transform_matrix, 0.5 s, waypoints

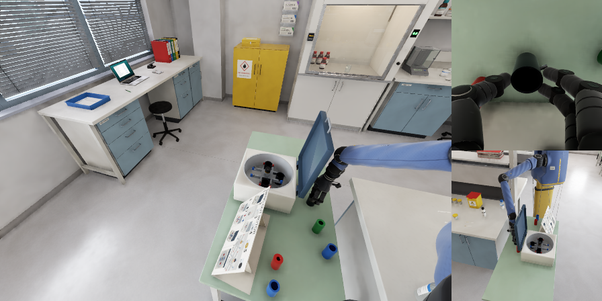R 690 -685 80, 6 12 -99, -86 51 1, 47, tips 0 -36 177, 15 36 178, -15 30 178. Base. Head -11 40. Camera 140 -27 1016, 75 -14 -65, -19 -98 -1
matrix: -0.503 -0.862 0.059 0.690 -0.854 0.506 0.121 -0.685 -0.134 0.011 -0.991 0.080; gripper: 0.047; thumb: 0.000 -0.036 0.177; index: 0.015 0.036 0.178; middle: -0.015 0.030 0.178
base: 0.000 0.000 0.000
head: -0.192 0.698

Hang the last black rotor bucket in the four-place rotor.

matrix: -0.503 -0.862 0.060 0.689 -0.854 0.506 0.121 -0.687 -0.135 0.010 -0.991 0.090; gripper: 0.028; thumb: 0.000 -0.019 0.172; index: 0.015 0.023 0.175; middle: -0.015 0.017 0.175
head: -0.190 0.698
